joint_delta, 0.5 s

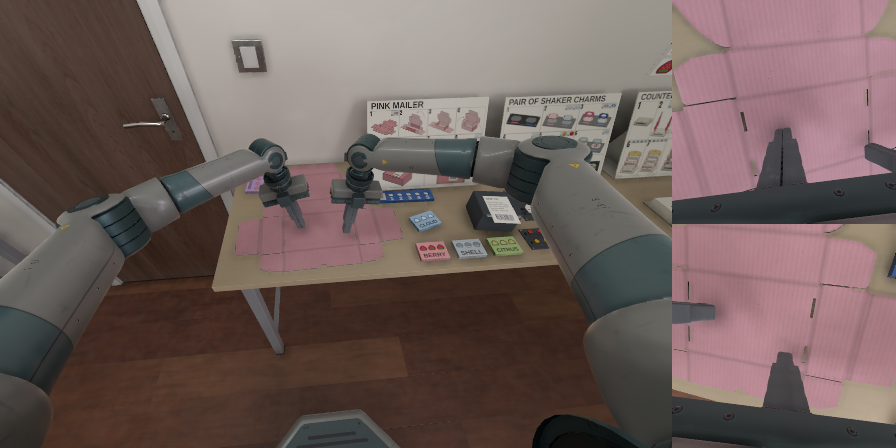R joints 81 25 -97 84 -92 71 -123, 658 -86 48, -2 14 -99, 3 -99 -14, 0. L joints 70 20 -80 72 78 -77 53, 704 54 32, 2 -22 -98, 3 -98 22, 0. Torso joints 734. Base. Head -5 48. Camera 136 -7 657, 66 -6 -75, -9 -100 0

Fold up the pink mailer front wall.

R474493528378535475367500 L500501501499501498503505 B500500500
